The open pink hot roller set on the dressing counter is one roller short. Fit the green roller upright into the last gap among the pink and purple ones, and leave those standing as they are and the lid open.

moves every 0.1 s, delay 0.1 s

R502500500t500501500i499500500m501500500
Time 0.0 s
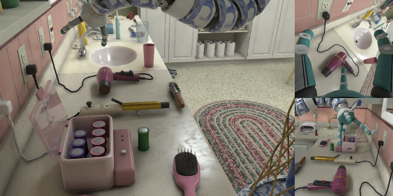C526 R449551497455552573583493556142t500418647i571541647m429541647e547532455

R505500494501497499500t500512500i490494500m510494500
R511501487501492499500
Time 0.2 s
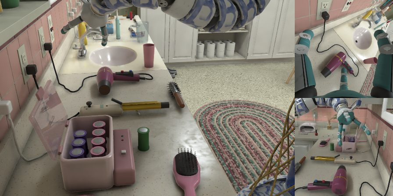C526 R449551497455552573583493556142t500419647i570540647m430540647e547532455

R517502479502487498500t500510499i491495499m509495499
R522503473503483497500t500507499i491495499m509495499
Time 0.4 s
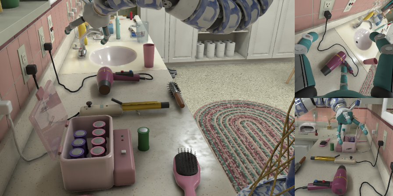C526 R451551494452552570579492560125t500429647i561535647m439535647e549533454

R524502470504480497500t500506500i490495500m510495500
R525503469505479496500t500505500i490494500m510494500
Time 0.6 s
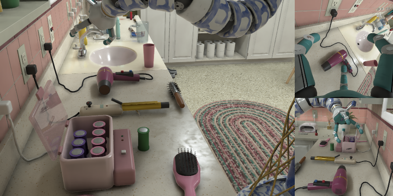C526 R454551489445552565572490569114t500434646i556532646m444532646e556535453

R525504469505479496500t500506500i489494500m511494500
R525502468504480497500t500507500i496497500m504497500e535504490
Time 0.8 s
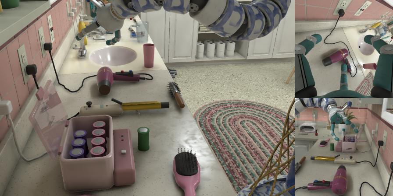C526 R459552484438552559562486577103t500437647i550529647m450529647e565537451

R525503469504480497500t500508500i496497500m504497500
R525503468504479497500t500509500
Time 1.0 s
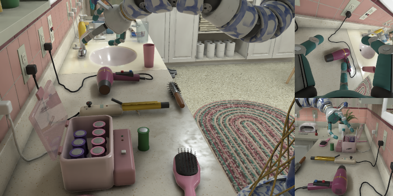C526 R463553478432552552551482584094t500441646i546527647m454527647e574538449

R525503468504479496500t500500501i494497500m506497500
R525503470504480496500t500510500i480489497m520489497
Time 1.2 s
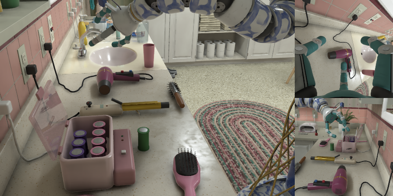C526 R467553472427553544539479590088t500447647i545526647m455526647e582538448

R525503470504480497500t500502500i499500500m501500500
R524503468504479497500t500500499i504502500m496502500
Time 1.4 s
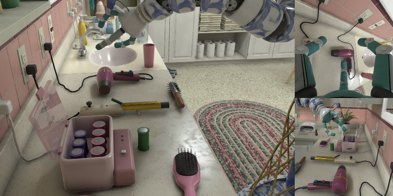C526 R471554467424554536527476593071t500450647i535520646m465520646e589538447

R525504469504479497500t500499500i510505501m490505501e524493495
R525504469504479496500i505503500m495503500
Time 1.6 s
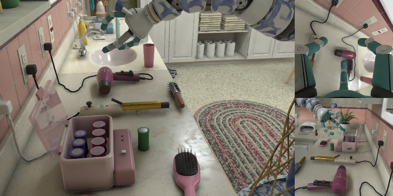C526 R475555461421555526514474595080t500448647i540523646m460523646e596537446

R524503468504480496500t500501500
R524503469504480496500
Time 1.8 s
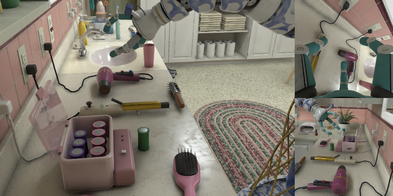C526 R480556455419556517500471596084t500450647i543525646m457525646e602535445

R524504469504480497500
R524506468504479497500
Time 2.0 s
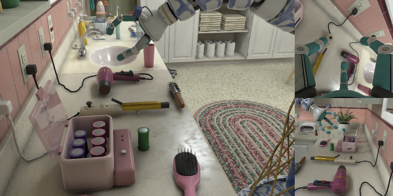C526 R484556449419558508488469594085t500449647i544525646m456525646e607533445

R524507468504479496500
R523508469503479496500
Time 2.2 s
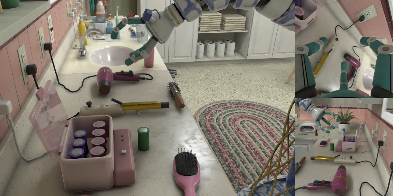C526 R488557443420560499475467591085t500449647i544525646m456525646e611533446

R522509469503479496500
R522511468504479496500
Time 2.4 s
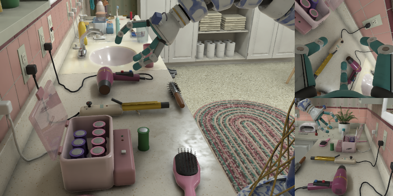C526 R492559437422562490462466586085t500449647i544525646m456525646e614533447

R521512468504479496500
R520514469504480496500
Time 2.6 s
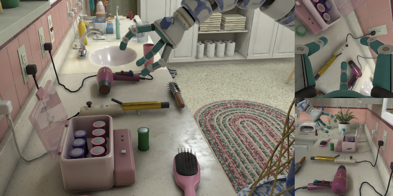C526 R496561432425564482451465579085t500449647i544525646m456525646e615534449

R519518469503479496500
R517520470503479496500
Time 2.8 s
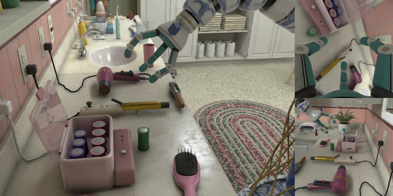C526 R499564426430566474440464571085t500449647i544525646m456525646e615536450

R515523472503479496500
R513527474504479496500
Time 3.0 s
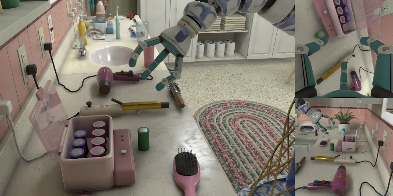C526 R502567420435568467430464562085t500449647i544525646m456525646e615538452

R509530478504479496500
R505533481504479495500
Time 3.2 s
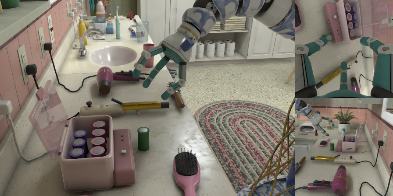C526 R504572415441571461422464552085t500449647i544525646m456525646e612540453

R502532487503482496500
R500527491502485496500
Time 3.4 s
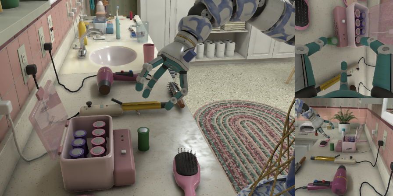C526 R505579412449574456415465540085t500449647i544525646m456525646e609543455

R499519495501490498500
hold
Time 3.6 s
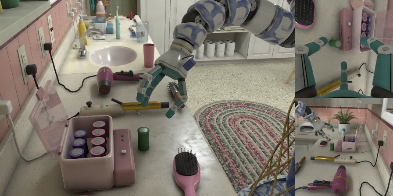C526 R505583410454575452411467532085t500449647i544525646m456525646e605545457

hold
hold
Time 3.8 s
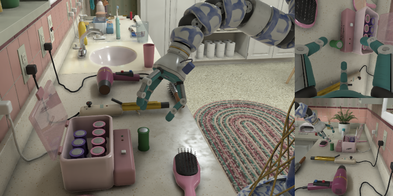C526 R505585410456575451411467530085t500449647i544525646m456525646e602546458

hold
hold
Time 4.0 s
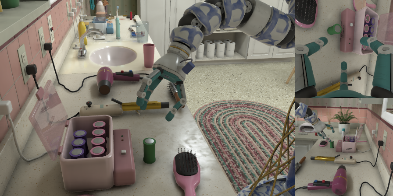C526 R505585410456575451411467530085t500449647i544525646m456525646e602546458

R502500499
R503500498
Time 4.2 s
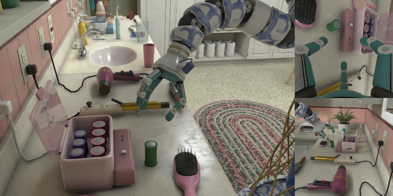C526 R505585410456575451411467530085t500449647i544525646m456525646e602546458

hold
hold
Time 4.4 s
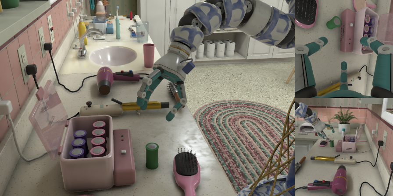C526 R505585410456575451411467530085t500449647i544525646m456525646e602546458

hold
R502501493500499500500t500507500i494496500m506496500
R503503486t500512500i489494500m511494500
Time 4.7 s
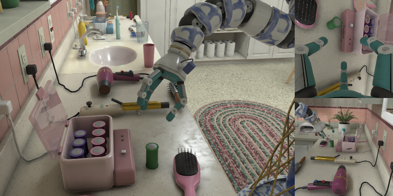C526 R505585410456575451411467530085t500449647i544525646m456525646e603546458

R504505475t500512500i490494500m510494500
R504507467t500504500i495497500m505497500
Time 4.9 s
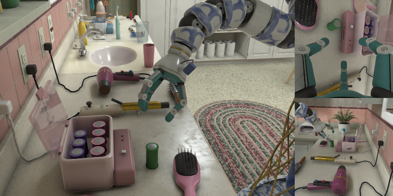C526 R505585408456575451410467529073t500456647i539522646m461522646e602546457

R504509463501499500500t500513497i483490496m517490496
R504512463t500504499i495497499m505497499
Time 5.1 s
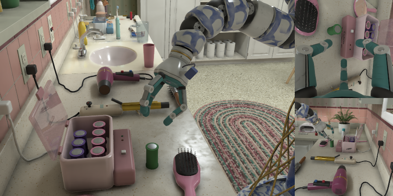C526 R506586402456575451410467529062t500461647i534520646m466520646e603546454

R501515469500499500500t500513497i486492496m514492496
R500518476t500496502i506504502m494504502
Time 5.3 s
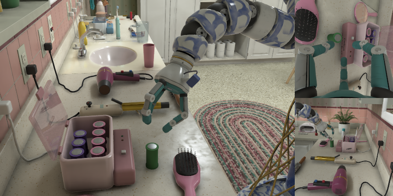C526 R506588395457576451410467528044t500468645i525515645m475515645e602545451

R498518484i507504502m493504502
R497517489
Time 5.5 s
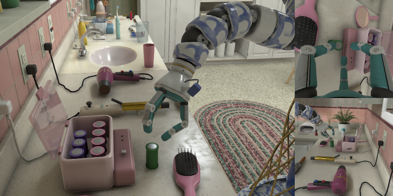C526 R506591390457576451410467528039t500471645i523513644m477513644e601546449

R497514492500499500500t500497500
R497509495
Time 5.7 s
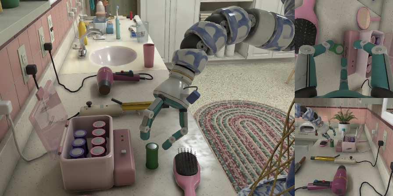C526 R505595388457576451410467528054t500465647i530518646m470518646e600547449

R499504498
hold
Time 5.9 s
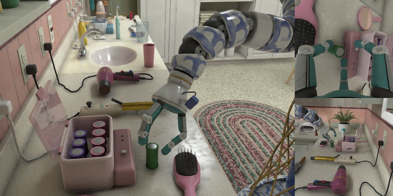C526 R504597387457576451410467527056t500464647i531518646m469518646e599548449

hold
hold
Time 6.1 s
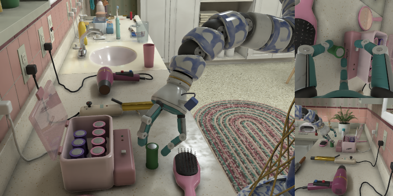C526 R504597387458576451410467527057t500463646i531518646m469518646e598548449

R501500498t500502500i497498500m503498500
R501500498499501500500t500509498i489494497m511494497
Rt500510500i492495500m508495500
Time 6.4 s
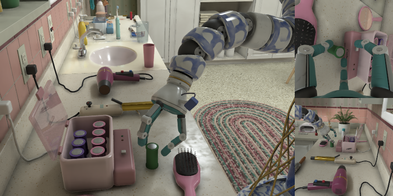C526 R504597387458576451410467527056t500464646i531518646m469518646e598548449

R501501499t500511501i492495501m508495501
Rt500508498i490494497m510494497
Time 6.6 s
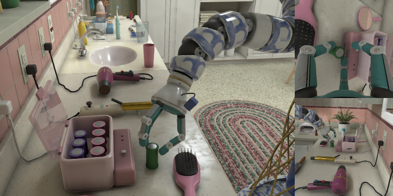C526 R504597387457576450410468528040t500471646i524514645m476514645e598548449

Rt500519492i476486487m524486487
Rt500523487i472484481m529482480
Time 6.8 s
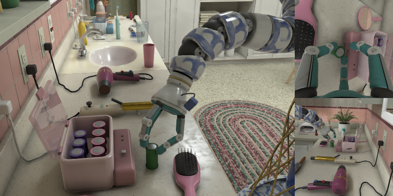C526 R504597387457576450410468529033t500475647i520512646m479513646e598548449

R501498499t500520490i483490489m522482485
R502492499t500519492i496498500m512478490
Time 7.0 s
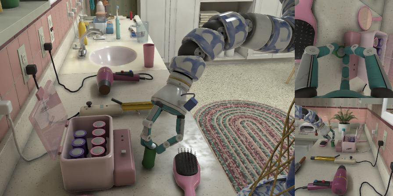C526 R504597387457576450410468529015t500477645i503502636m488517643e598548449

R502485499t500516493i506505508m507477492
R501473499t500514495i509507510m505476494
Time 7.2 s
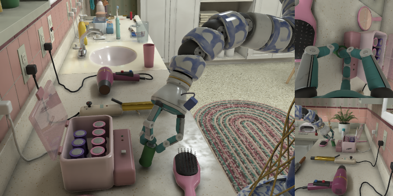C526 R504596387457576450410468529014t500478645i498498632m489517643e598547449

R499462499500499501500t500512495i511508508m503478494
R494451501501498502500t500509496i507504503m501483496
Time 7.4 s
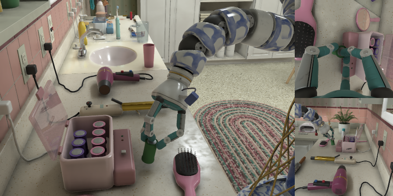C526 R504593387457576450410468528015t500477646i502501638m487516644e599546448

R488448503502497502500t500507497i506503502m500488497
R472453508502497503500t500506498i506503503m500491498
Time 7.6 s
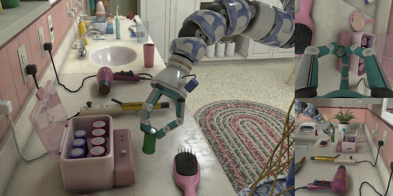C526 R503584387457575450410467527021t500475646i508505641m483513646e598542446

R459466513503496503500t500507498i504502502m504491498
R447481517503496503500t500510496i499499499m509489495
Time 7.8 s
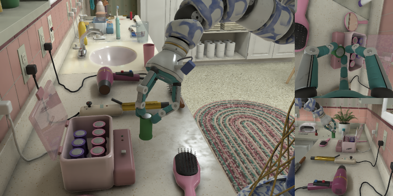C526 R499575388457575450410465525025t500475646i511507642m479512646e593538445

R442492519503495503500i496498498m511489494
R442500520502496503500i497498498m510489494
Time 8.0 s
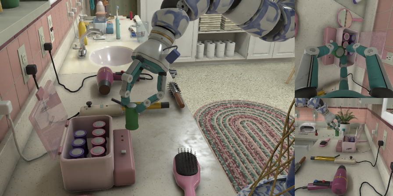C526 R490570391457575451410463522026t500475646i512507643m479512647e584536446

R444501520502496503500
R451502517
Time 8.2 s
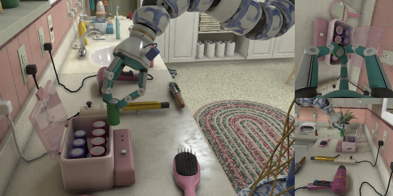C526 R479570395457575451410461519024t500476646i510506642m479512646e573536449

R459502515501498502500
R470502510
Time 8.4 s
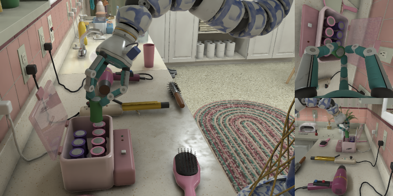C526 R469571398457575451410459517023t500476646i509506641m479512646e564535453

R479500507
R489499504
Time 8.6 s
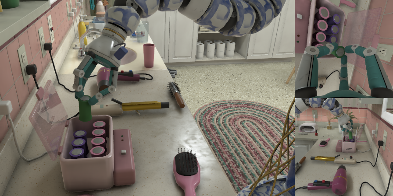C526 R463571400457575451410459516023t500476646i509505641m479512646e558534455

hold
Rm510487494
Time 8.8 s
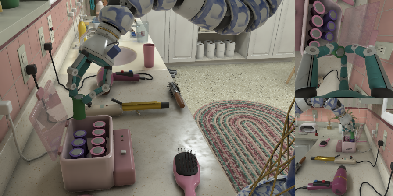C526 R460571401457575451410459516023t500476646i509505641m479512646e555534456

hold
hold
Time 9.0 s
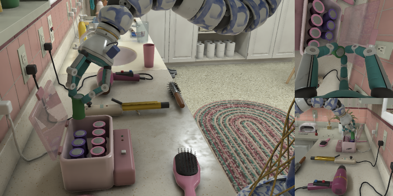C526 R460571401456575451410458516023t500476646i509505641m479512646e555534456

hold
hold
R501500498
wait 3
R502504499
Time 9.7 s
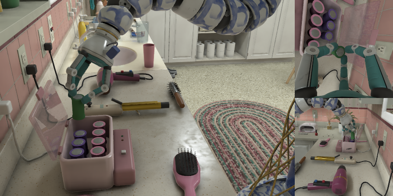C526 R459571401456575451410458516023t500476646i509505641m479512646e555534456

R502509499
R502517499
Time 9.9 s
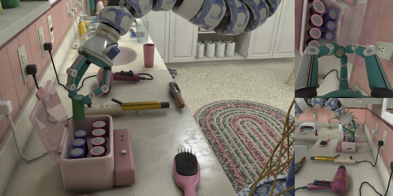C526 R460572401456575451410458516023t500476646i509505641m479512646e555534456

R501522499
R501524499
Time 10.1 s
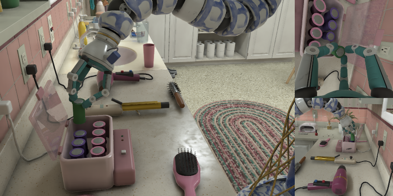C526 R460575401456575451410458516023t500476646i509505641m479512646e555535457

R502523499
R502521499
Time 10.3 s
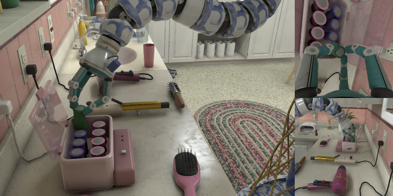C526 R460580401457575451410459516023t500476646i509505641m479512646e556537458

R501518499
R501515499
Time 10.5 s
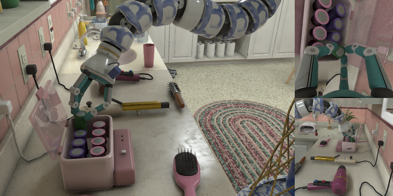C526 R460584401456575451410458516023t500476646i509505641m479512646e556539459

R502513499
R502510499
